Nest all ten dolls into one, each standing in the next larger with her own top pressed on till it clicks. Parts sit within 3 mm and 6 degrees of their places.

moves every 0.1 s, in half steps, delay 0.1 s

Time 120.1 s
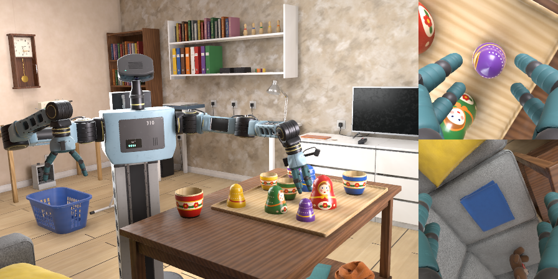C510 R370588603500600500593500537112t519434631i519566631m481566631r481434631e310560643 L584614628528596493474500403053t519534631i519466631m481466631r481534631e535567701

L500566502
L498570502
L498568502
L498554502
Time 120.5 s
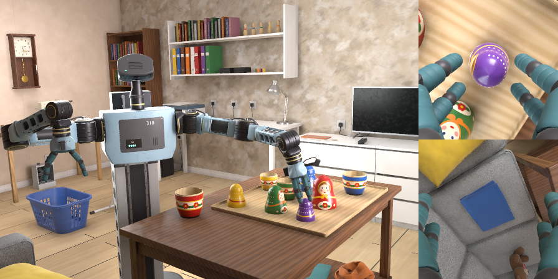C510 R370588603500600500593500537112t519434631i519566631m481566631r481434631e310560643 L584625627528596493474500403053t519534631i519466631m481466631r481534631e535570700

L498540502
L498524502
hold
hold
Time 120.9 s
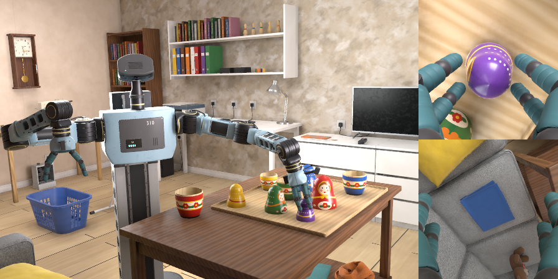C510 R370588603500600500593500537112t519434631i519566631m481566631r481434631e310560643 L584631627528596493474500403053t519534631i519466631m481466631r481534631e534573700

Lt500495500i500505500m500505500r500495500
hold
Lm500505500r500495500
Lt500496500i500505500m500506500r500495500
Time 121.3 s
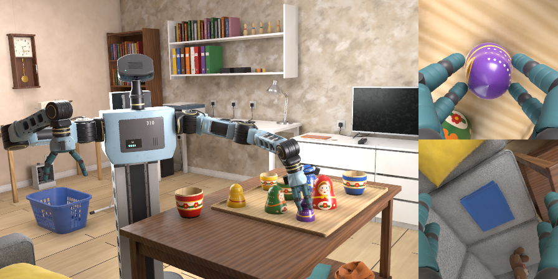C510 R370588603500600500593500537112t519434631i519566631m481566631r481434631e310560643 L584631627528596493474500403045t519531631i519469631m481469631r481531631e534573700

Lt500496500i500505500m500506499r500495500
Lt500496500m500506499r500495500
Lt500496500i500505500m500506500r500495500
Lt500496500i500505500r500499500
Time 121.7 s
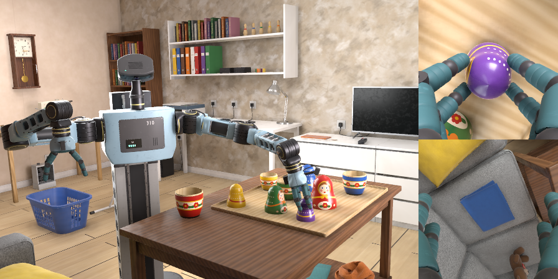C510 R370588603500600500593500537112t519434631i519566631m481566631r481434631e310560643 L584631627528596493474500403037t519527631i519473631m481474631r481527631e534573700

Lt500499500i500503499m500503499r500496499
Lt500496499i500508498m500508498r500491498
Lt500493498i500511497m500511497r500487497
Lt500494499i500508498m500508498r500491498
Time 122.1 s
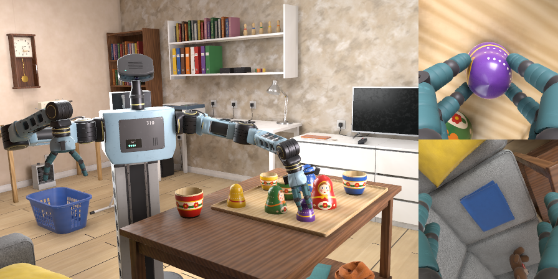C510 R370588603500600500593500537112t519434631i519566631m481566631r481434631e310560643 L584631627528596493474500403035t519526631i519475631m481476631r481525631e534573700

Lt500495499
hold
hold
L498492502
L498484502
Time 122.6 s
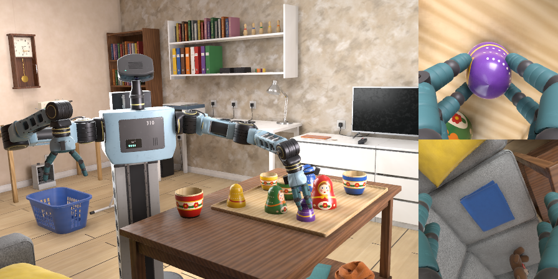C510 R370588603500600500593500537112t519434631i519566631m481566631r481434631e310560643 L584631627528596493474500403033t519525631i519475631m481476631r481524631e534573700

L501468506
L501450512
L501430532500498500500
L502414556500496500500
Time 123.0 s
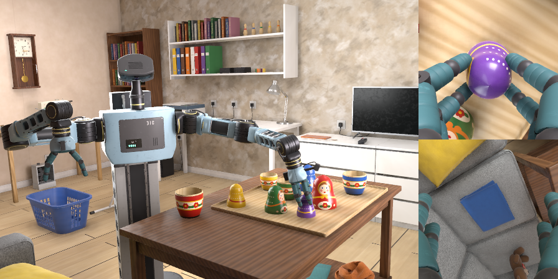C510 R370588603500600500593500537112t519434631i519566631m481566631r481434631e310560643 L584626628528596493474500403033t519525631i519476631m481476631r481524631e535572701

L505412584500492500500
L507418606500490500500t499494498i500509497m500510497r500491497
L509432624500488502500t499493498i500511497m500511497r500489497
L510442632500486502500m500512496
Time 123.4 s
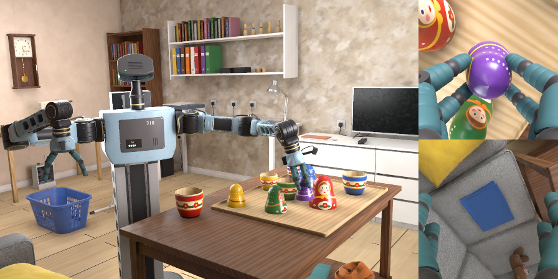C510 R370588603500600500593500537112t519434631i519566631m481566631r481434631e310560643 L585613641529596493478500402032t519524630i519476630m481477631r481524631e540568713

L511452638502486502500
L511460642502486502500
L511466644502486502500
L509472644500486502500
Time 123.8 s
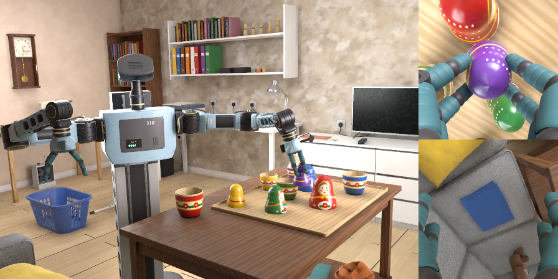C510 R370588603500600500593500537112t519434631i519566631m481566631r481434631e311560643 L587606662529596495485500401032t519524630i519476630m481477631r481523631e542565732

L509476646502486502500
L509478646502486502500
L509482646502486502500
L509484646500484502500e457486603
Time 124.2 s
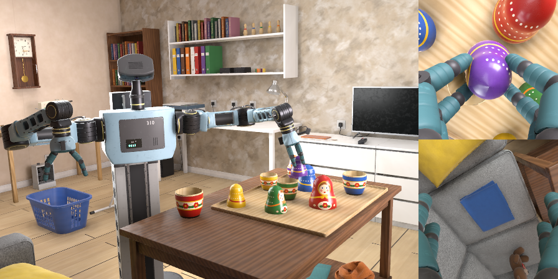C510 R370588603500600500593500537112t519434631i519566631m481566631r481434631e311560643 L589602684529596498493500400032t519524630i519476630m481477631r481523631e539561751

L509486646500484502500e452484594
L509486646500484502500e447492590
L511488646502486502500
L511488646502486500500
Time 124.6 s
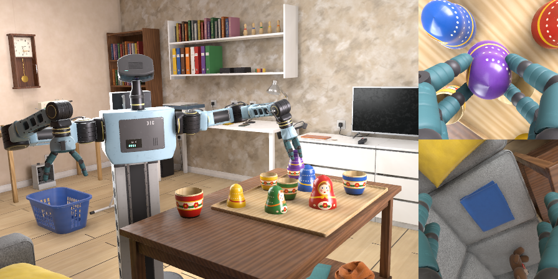C510 R370588603500600500593500537112t519434631i519566631m481566631r481434631e311560643 L591600707529596500501500400032t519524630i519476630m481477631r481523631e532559767

L509488646502486500500
L509488646500486500500t500495499i500508498m500509498r500492498
L509486644500486500500t500496499i500506498m500507498r500494498e443494554
L509486644500484500500e447502548
